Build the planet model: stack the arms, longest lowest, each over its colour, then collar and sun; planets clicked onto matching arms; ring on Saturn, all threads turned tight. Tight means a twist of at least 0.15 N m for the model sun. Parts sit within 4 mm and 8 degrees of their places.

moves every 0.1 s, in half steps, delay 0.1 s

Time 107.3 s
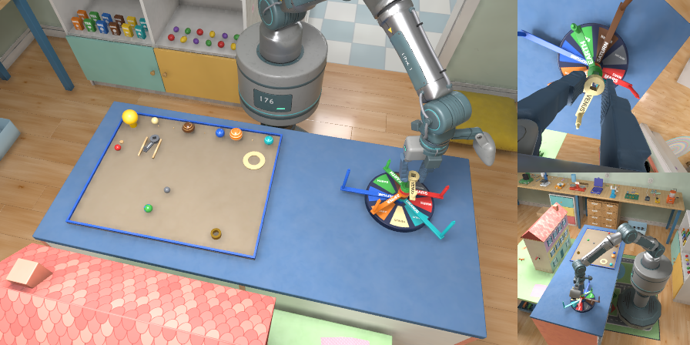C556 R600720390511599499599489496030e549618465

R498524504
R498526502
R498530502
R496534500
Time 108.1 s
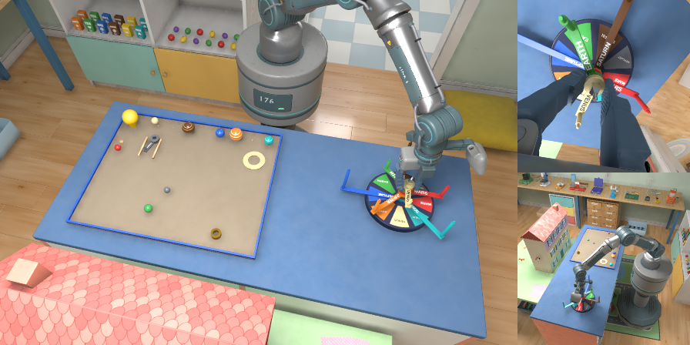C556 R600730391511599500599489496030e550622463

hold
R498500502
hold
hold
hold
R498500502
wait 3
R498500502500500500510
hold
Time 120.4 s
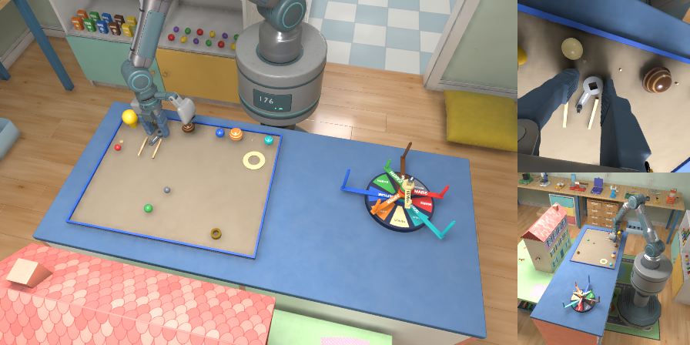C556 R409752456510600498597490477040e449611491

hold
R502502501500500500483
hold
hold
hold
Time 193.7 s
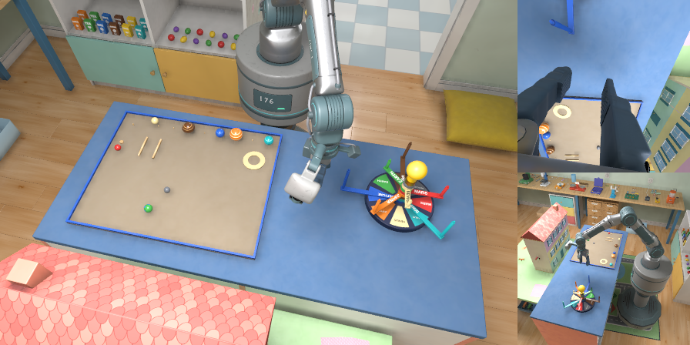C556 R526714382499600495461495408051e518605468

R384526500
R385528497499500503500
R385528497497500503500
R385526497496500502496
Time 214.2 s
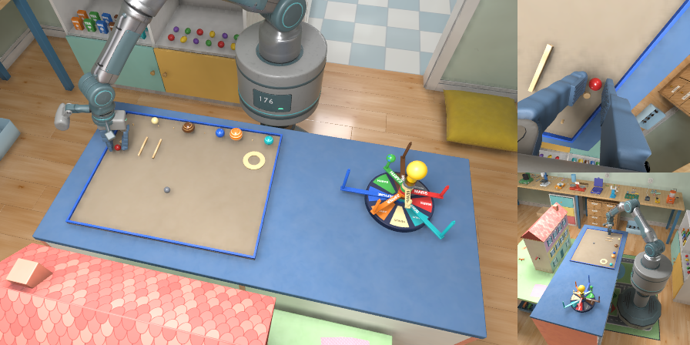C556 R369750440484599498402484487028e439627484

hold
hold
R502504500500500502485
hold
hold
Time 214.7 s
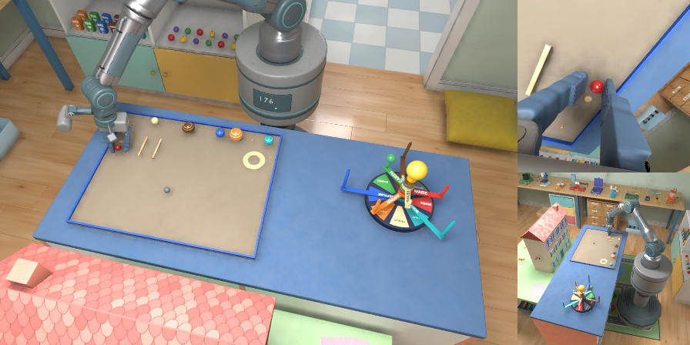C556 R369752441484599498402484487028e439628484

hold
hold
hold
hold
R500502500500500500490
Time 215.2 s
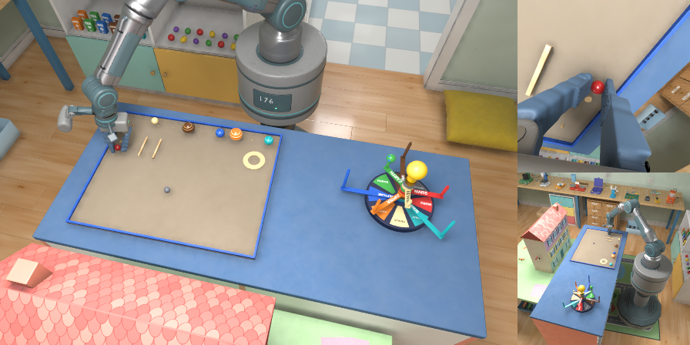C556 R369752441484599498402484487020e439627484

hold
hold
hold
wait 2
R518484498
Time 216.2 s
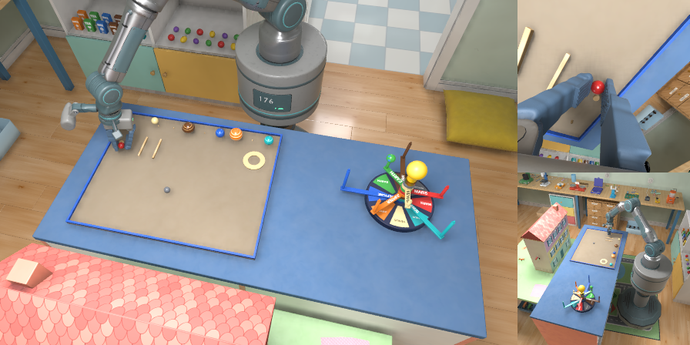C556 R376747439484599497403483484020e444621484

R615474475500486498500
R616478475500486498500
R615476476500486498500
R614476475500486498500
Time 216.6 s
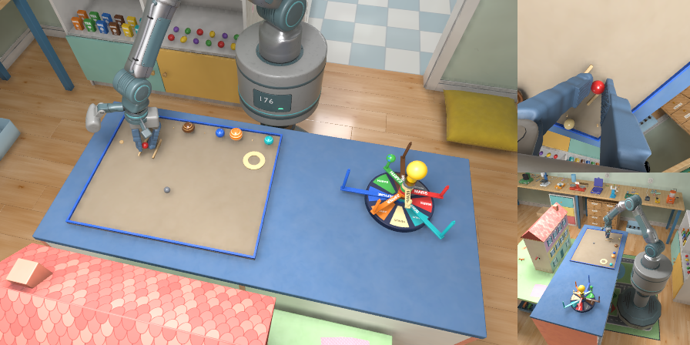C556 R399741434484599496405483475020e457610483

R615476475500486498500
R615478476501486498500
R614478474501486498500
R614478475501486498500
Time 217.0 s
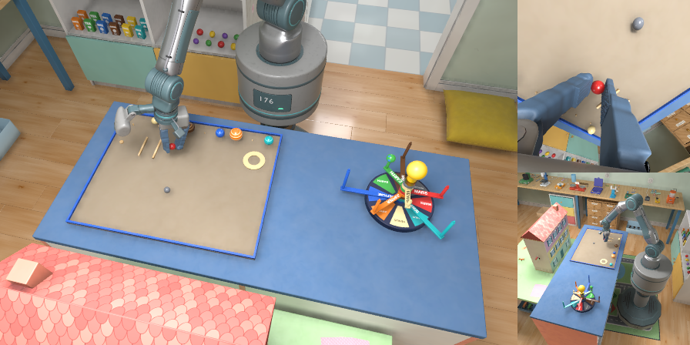C556 R423736428484599495408483465020e471602483

R615476476501486498500
R615476476498486499500
R615478474498486499500
R614478474499486497500
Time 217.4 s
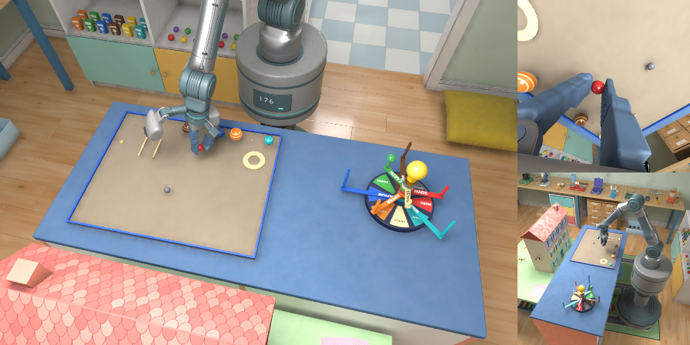C556 R446731423485599493412483456020e484597484

R614478475501486498500
R613476472501486498500
R614476473501486498500
R614478473499486497500
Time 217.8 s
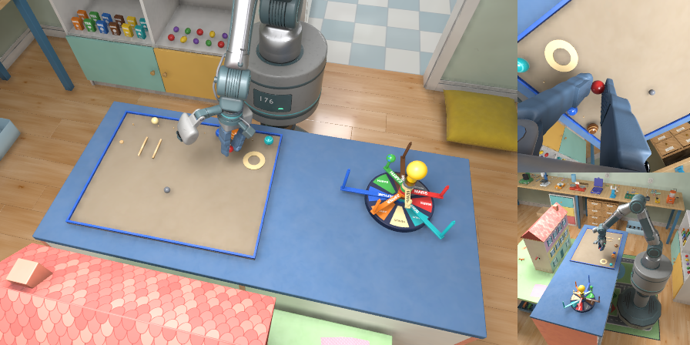C556 R469726418485599492416483448020e496594486

R613478475499486497500
R614476473499486497500
R614476474501486498500
R615478474500486500500
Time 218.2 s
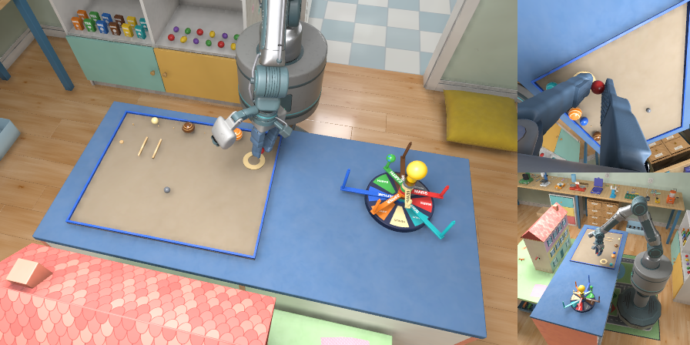C556 R493721412487599490422483440020e506592487

R615478474500486497500
R612478474500486497500
R613476474500488497500
R613478474498486499500
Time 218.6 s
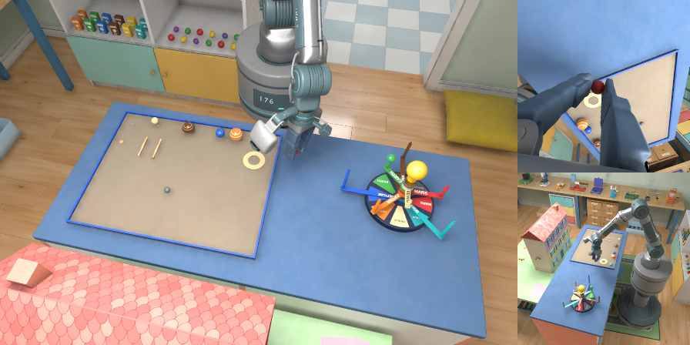C556 R516716407488599489428484432020e515592486

R615476475499486499500
R614478474501486499500
R613478475501486499500
R613478474500486497500
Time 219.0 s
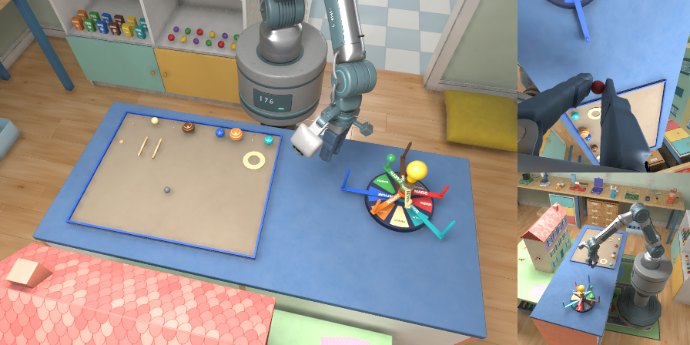C556 R540711401488599488435483426020e524595484

R612476475499486499500
R613476475499486498500
R612478476499486498500
R613478476499486498500
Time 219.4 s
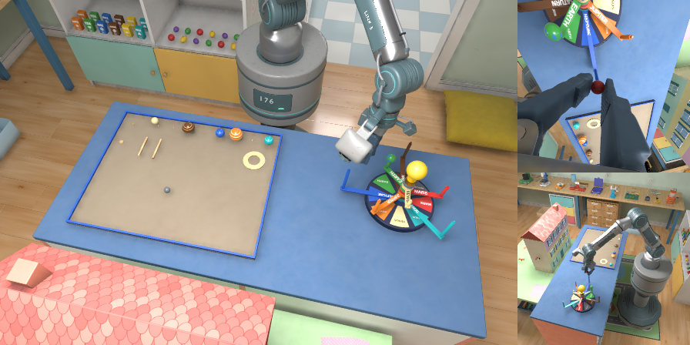C556 R563706396490599487443484419020e534599480

R611476476499486498500
R612476476499486498500
R611476475499486498500
R612480475499486498500
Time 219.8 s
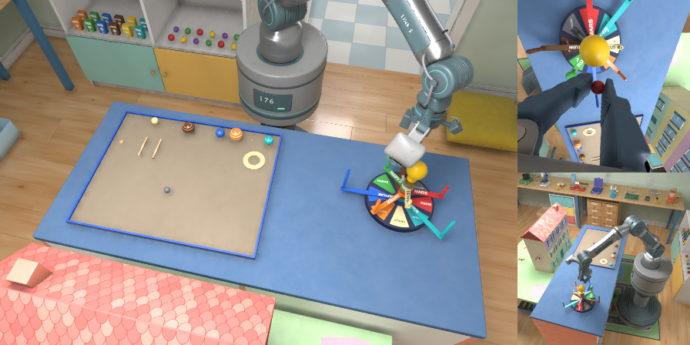C556 R587701391491599486451484414020e545607476

R610486475499486498500
R600516479499488498500
R586550483499490498500
R553580490
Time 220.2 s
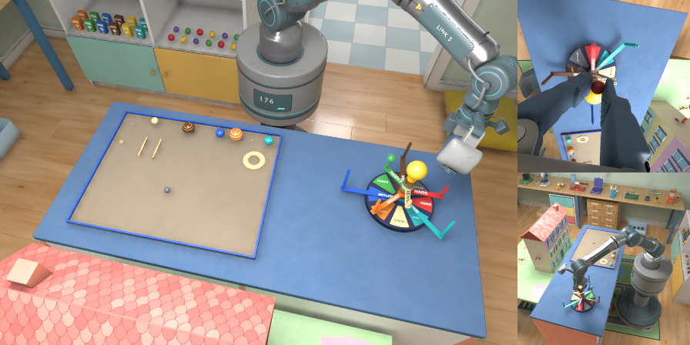C556 R609699385493599485460484410020e558620469

R522590496499496498500
R502576499
R498554501
R498528501
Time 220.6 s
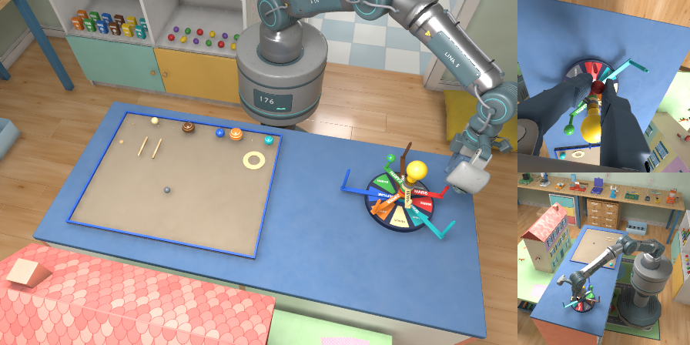C556 R617716384493599485463484409020e563630465

R497510503
hold
hold
hold
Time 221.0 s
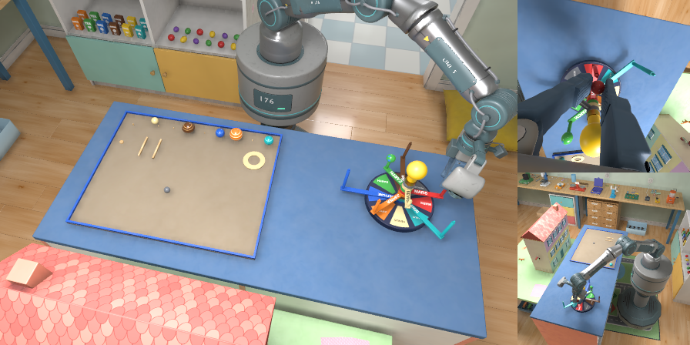C556 R616719384494599485463484409020e563631465

hold
R496500502
R495500502
hold
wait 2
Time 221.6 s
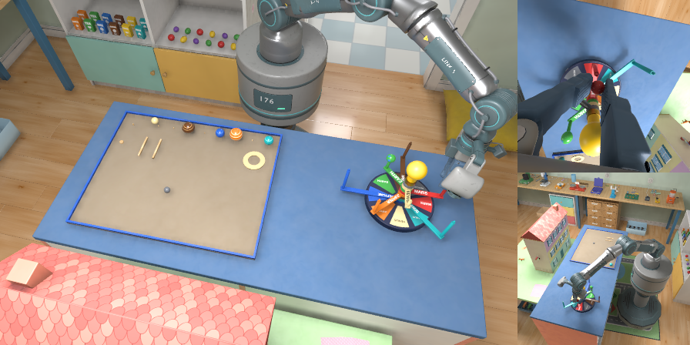C556 R616719384494599485463484409020e563630465

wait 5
R509506500
R517512499
R515518500
R504516500
R499514503
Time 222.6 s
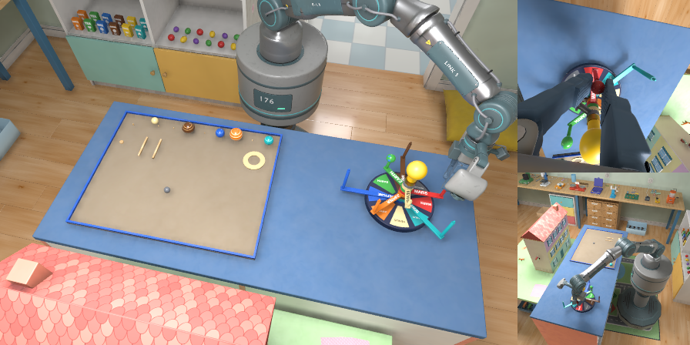C556 R619721383493599485462484409020e565634464

R499512503
R499508503
hold
hold
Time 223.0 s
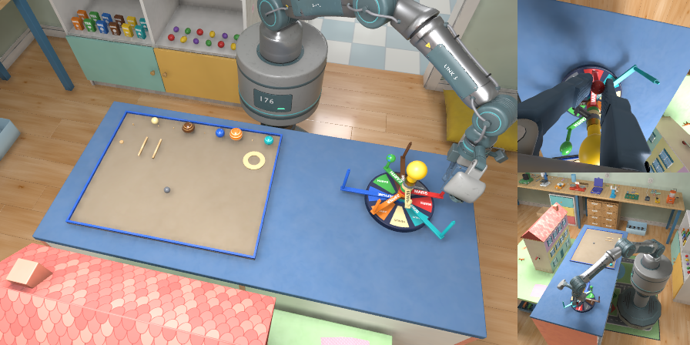C556 R619724383494599485462484409020e565634464

R499504503
R497508503
R497514503
R497518503
R497522503
R497524503
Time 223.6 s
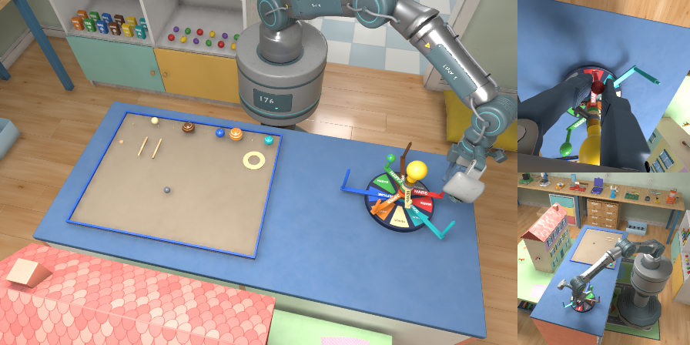C556 R619724383494599484462483409020e565634464

R495528504
R496534506
R496538506
R496542506
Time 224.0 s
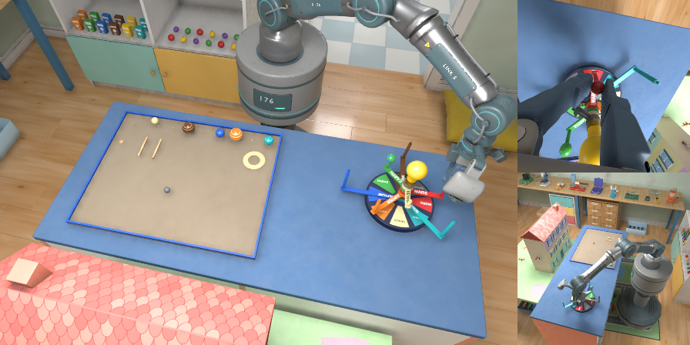C556 R619724383495599484462483409020e565634464

R500502500500500500500
R498502501501500502500
hold
hold
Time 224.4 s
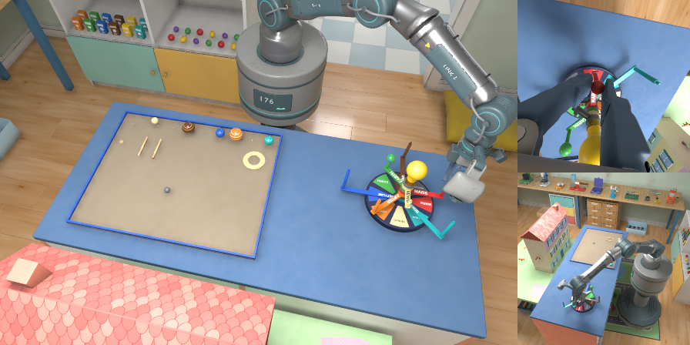C556 R619724383494599485463484409020e565634464

hold
hold
R499498503
R497496503
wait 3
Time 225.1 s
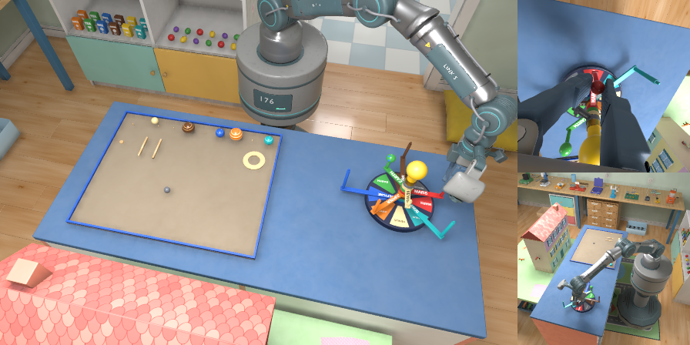C556 R619724383494599484463483409020e565634464

R499498503503500501510
hold
hold
hold
hold
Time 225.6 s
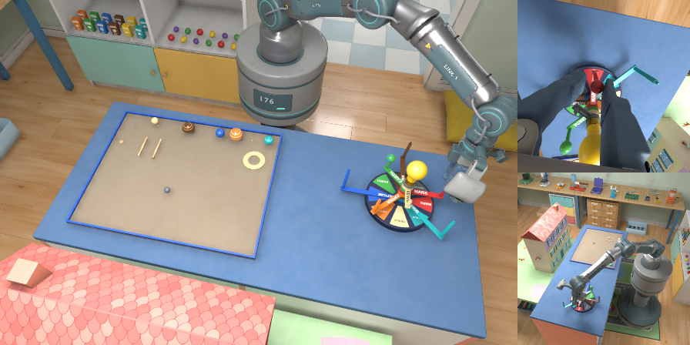C556 R619723383494599486463484409030e565635464

R496498500
R495496498
R497494497
hold
hold
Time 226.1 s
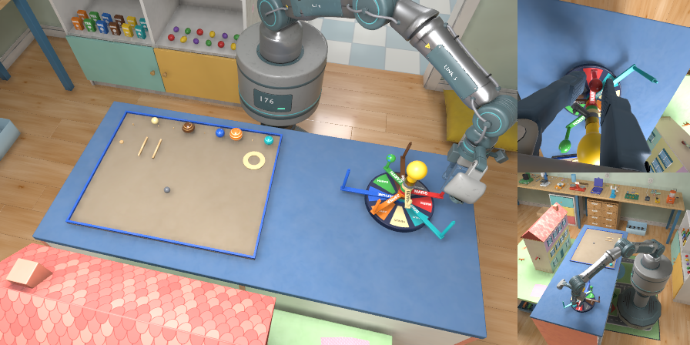C556 R618723383494599486463484409030e565635463

hold
R499474503
R499446503
R497414503
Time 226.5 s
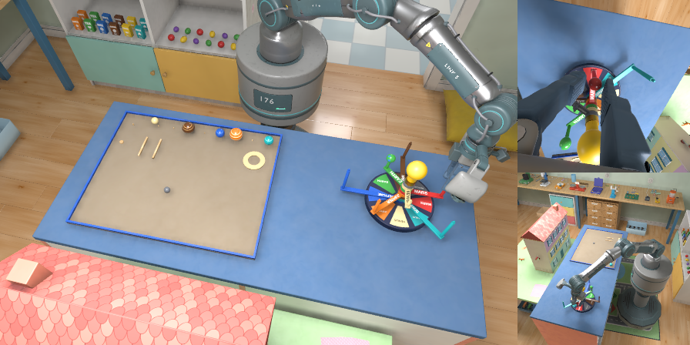C556 R618719382494599486463484409030e565634464

R494402505500502500500
R474398511500504500500
R450414521500508500500
R419450531500512500500
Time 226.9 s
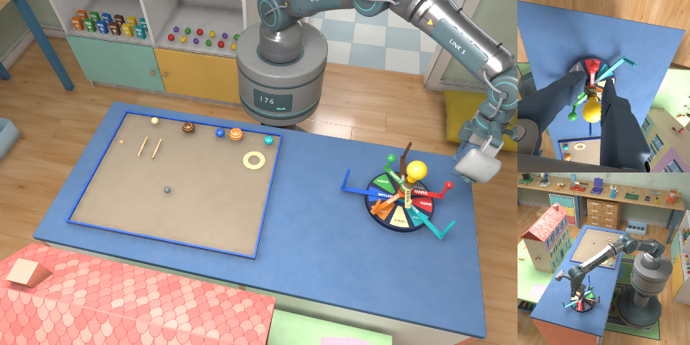C556 R615700384494599486461484409030e562628466

R402486541500516500500
R392512544500516500500
R393518546500516500500
R394524544501516502500
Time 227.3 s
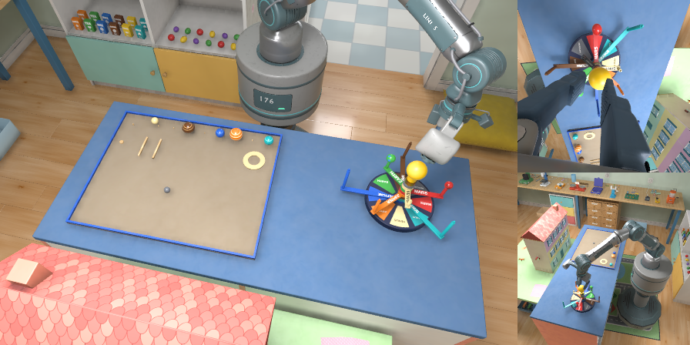C556 R596698391493599486451484414030e550610475

R395522543501518502500
R394524543501518502500
R394522544501516502500
R393522545501516502500
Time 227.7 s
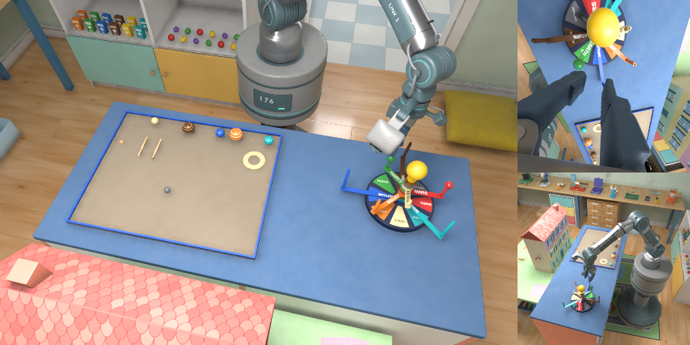C556 R574702400491599487441484421030e539600482

R393522543500516500500
R393522545500516500500
R393522544501516501500
R395522544501518501500
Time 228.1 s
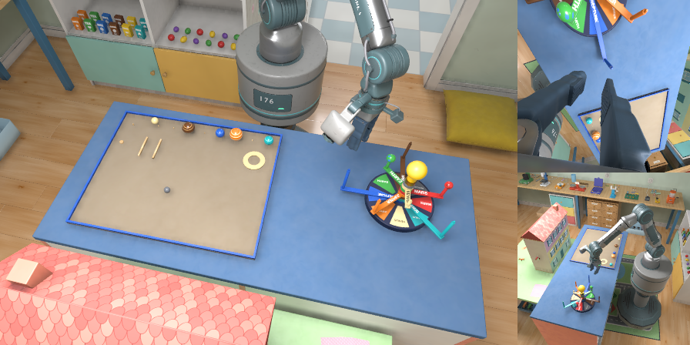C556 R552707408490599488433485428030e529593489

R393524544501518501500
R394524544501516501500
R394524544500516503500
R395524544500516503500
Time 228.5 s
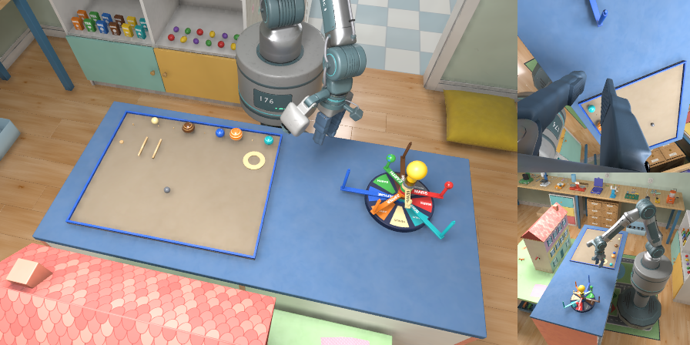C556 R531712417489599490424485436030e520589494

R394522543499516502500
R394522542500516500500
R394522542502518501500
R395524542502518501500
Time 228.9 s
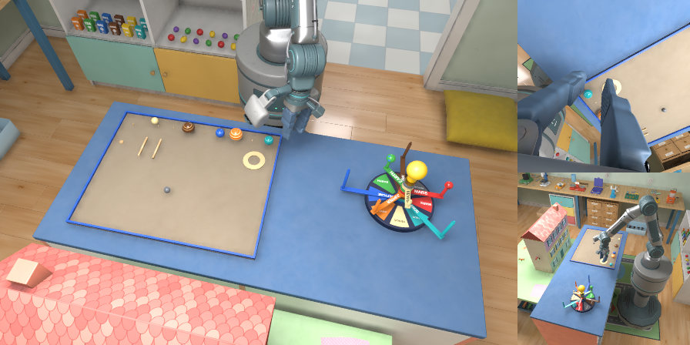C556 R509716426488599492417485446030e512587499

R396524543499516502500
R395522543499516502500
R395522543501516503500
R396524541501516503500
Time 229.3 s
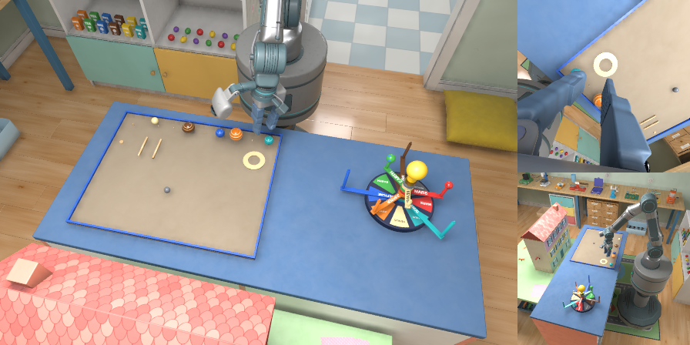C556 R487721434487599493411486456030e505586501

R395524541501516503500
R394524543501518503500
R393524541499518502500
R395524543499516502500
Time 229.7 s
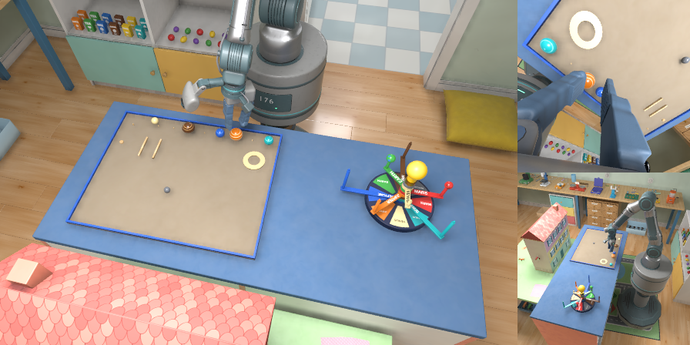C556 R466725443487599495407486467030e497587500

R394522541501516502500
R393522542501516502500
R394524540501516502500
R393524541500516502500
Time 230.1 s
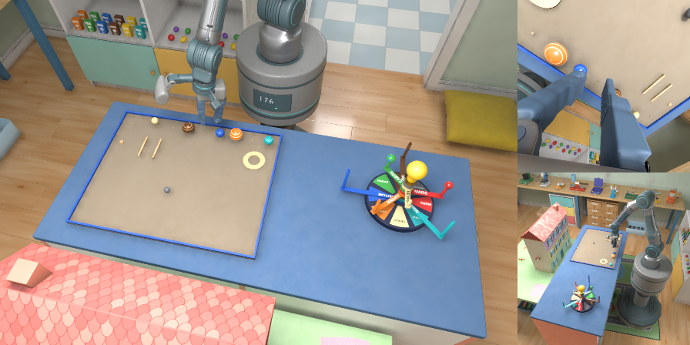C556 R441731453486599497403486479030e483590499

R393522540500516502500
R394522543502518502500
R394524541502518502503
R392524541500516502500
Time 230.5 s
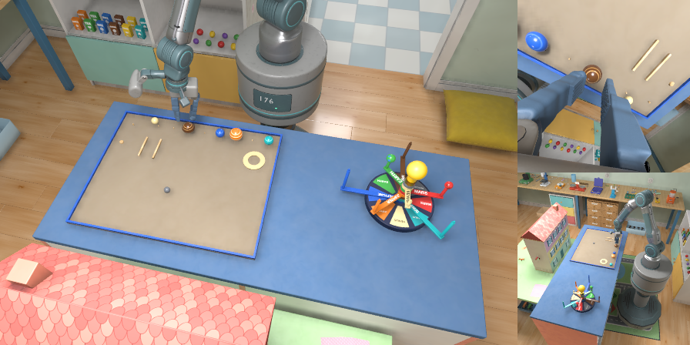C556 R420735461486599499401486491032e470595499

R394524540500516502500
R401524537500514502500
R414526532502514502500
R437528524502510502500
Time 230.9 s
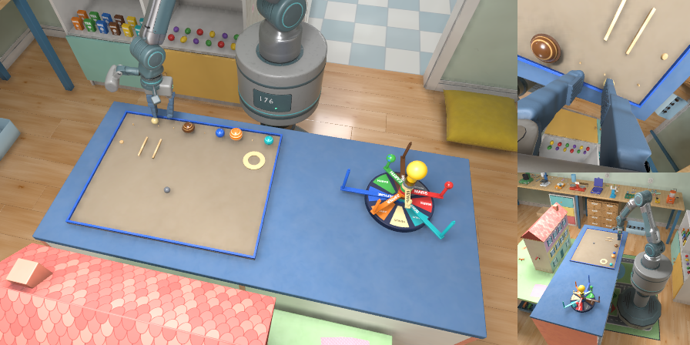C556 R402740468487599500401487501033e460600500

R461526514500506502500
R482516507
hold
hold
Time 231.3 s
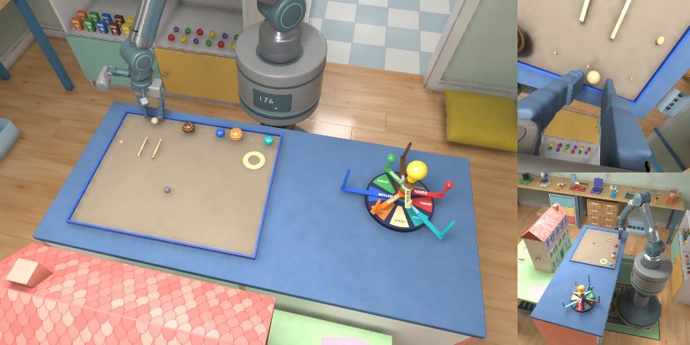C556 R394744471486599501401486505033e452604500

R502502500500500502500
hold
hold
hold
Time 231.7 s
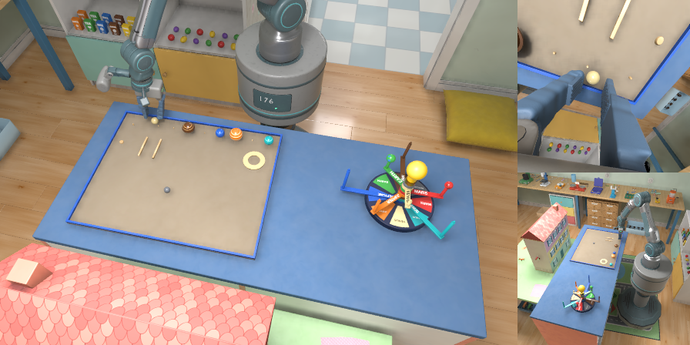C556 R394744471485599501401485505033e453604500

hold
hold
R504500500
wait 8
R504518498
R506536494
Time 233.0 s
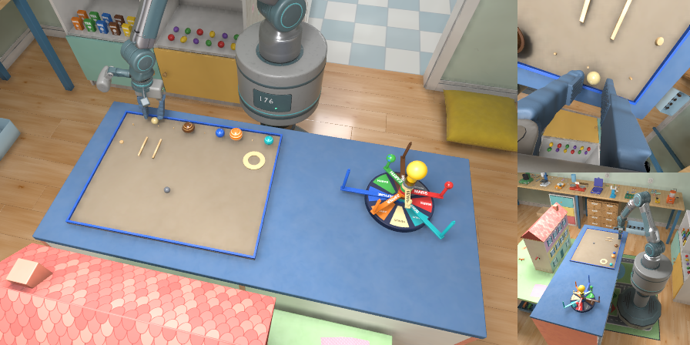C556 R394744471485599501401485504033e453604500

R506540496
R506528498
R506516502
hold
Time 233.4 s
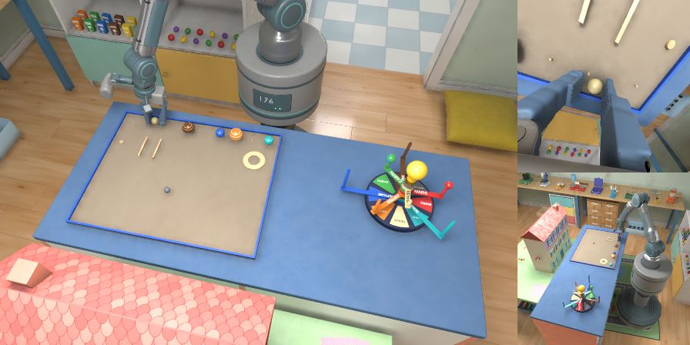C556 R395750470486599501401486505033e450608497

hold
R502500500500500500482
hold
hold
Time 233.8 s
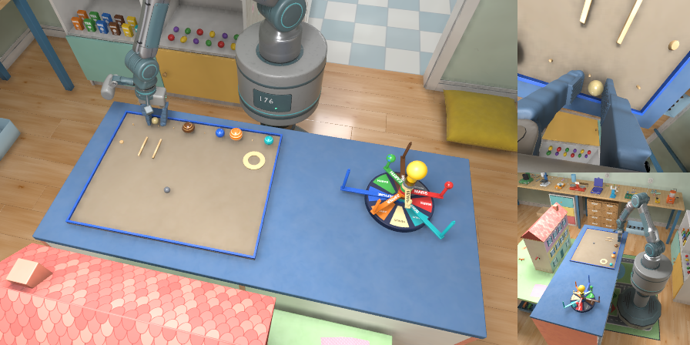C556 R395751469486599501401486505031e449608497

R500500502
hold
R502500502
R502500502500500500490
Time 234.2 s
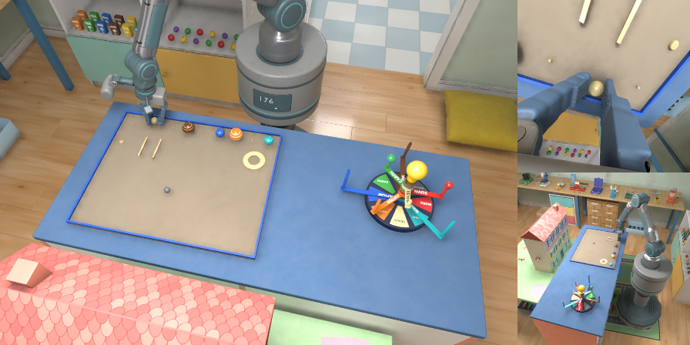C556 R395751470486599501401486505023e449608497

hold
hold
R512478495500496500500
R527456488500492500500
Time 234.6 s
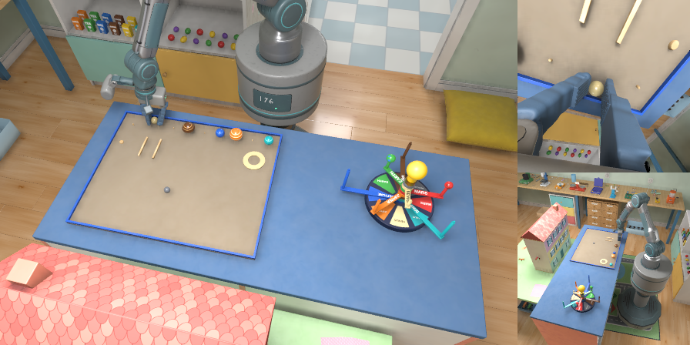C556 R395751470486599501401486504022e449608497

R556448472500482500500
R584460462500472500500
R599470451500464500500
R604480448498462500500
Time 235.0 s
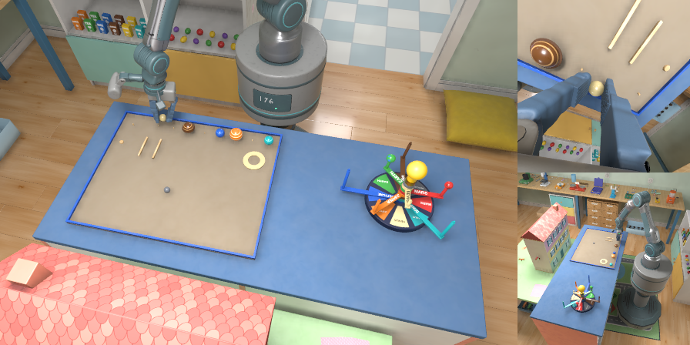C556 R408741463485599499402485489022e459601497

R606486447498462498500
R609486448498462498500
R608484448500462498500
R608484447499464497500
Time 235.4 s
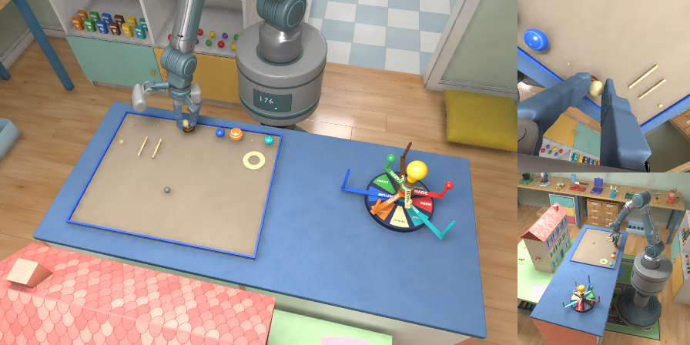C556 R429737452486599495408485463022e472596495

R608486446499464497500
R609486448499462497500
R607486447499462497500
R608486448499462497500
